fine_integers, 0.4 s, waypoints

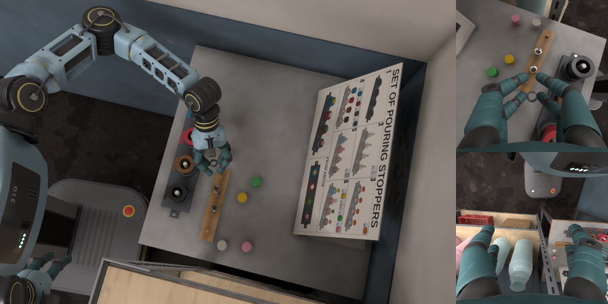R 234 -134 347, 0 0 -100, 0 100 0, 112, tips 19 -66 131, 19 66 131, -19 66 131, -19 -66 131. L 486 216 93, 18 -54 -82, -95 -31 -1, 10, tips 19 13 131, 19 -13 131, -19 -16 132, -19 16 132. Base. Camera 573 -37 1295, -5 24 -97, 99 16 -1
23440,-13409,34737,-14,-31389,9,11170,1857,-6589,13114,1857,6577,13118,-1857,6577,13118,-1857,-6574,13120,48624,21613,9308,21918,-15872,6944,992,1857,1322,13138,1857,-1290,13106,-1857,-1596,13228,-1857,1585,13233,0,0,0

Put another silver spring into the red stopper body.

23400,-13390,34757,-15,-31410,15,11170,1857,-6583,13117,1857,6567,13123,-1857,6567,13123,-1857,-6567,13123,42131,27845,11708,21122,-16636,6631,962,1857,1337,13018,1857,-1284,13166,-1857,-877,13029,-1857,883,13031,2,-5,1
